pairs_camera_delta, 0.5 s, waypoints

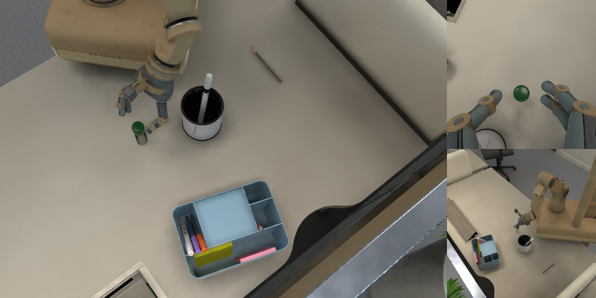R -170 -61 902, -44 65 62, -78 -61 9, 47, tips 0 -31 122, 10 30 123, -10 30 123. Camera 958, 5 -33 -94

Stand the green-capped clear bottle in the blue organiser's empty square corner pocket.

position x=-3 y=+14 z=+33 grip=-13 thumb thumb_x=+0 thumb_y=+6 thumb_z=+0 index index_x=+0 index_y=-6 index_z=+0 middle middle_x=+0 middle_y=-6 middle_z=+0
